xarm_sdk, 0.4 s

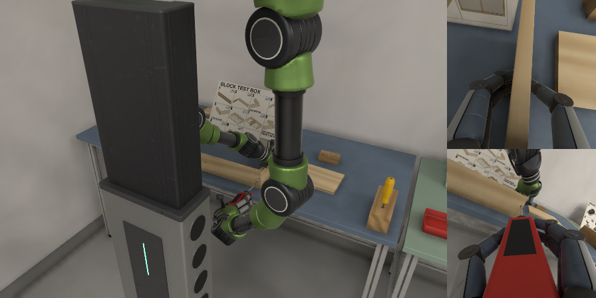R 340 -1 50, 100 -1 -5, 1 -87 50, 35, tips 0 -26 144, 12 26 146, -12 26 146. L 641 3 26, 65 4 -76, 4 -100 -2, 8, tips 0 11 144, 12 -14 146, -12 -14 147. Base. Camera -629 -500 905, 74 44 -50, 51 -86 -1
right.set_servo_cartesian([339.6, -0.6, 50.4, 95.4, -59.8, 84.5])
right.set_gripper_position(235)
right.move_thumb(0.0, -26.0, 144.3)
right.move_index(11.5, 25.9, 145.6)
right.move_middle(-11.5, 26.1, 146.2)
left.set_servo_cartesian([641.2, 3.3, 26.2, -178.1, -40.4, 1.0])
left.set_gripper_position(53)
left.move_thumb(0.0, 11.3, 144.3)
left.move_index(11.5, -13.7, 146.2)
left.move_middle(-11.5, -13.6, 146.7)
base.move(0.0, 0.0, 0.0)

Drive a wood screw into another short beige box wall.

right.set_servo_cartesian([348.8, -0.2, 50.2, 95.9, -59.8, 84.2])
right.set_gripper_position(137)
right.move_thumb(0.0, 13.1, 125.1)
right.move_index(11.5, -9.0, 129.6)
right.move_middle(-11.5, -7.4, 132.7)
left.set_servo_cartesian([638.5, 4.2, 21.3, -177.9, -41.8, 0.8])
left.set_gripper_position(0)
left.move_thumb(0.0, -25.6, 116.9)
left.move_index(11.5, 17.6, 128.8)
left.move_middle(-11.5, 19.8, 128.1)
base.move(-0.1, -0.1, 0.0)
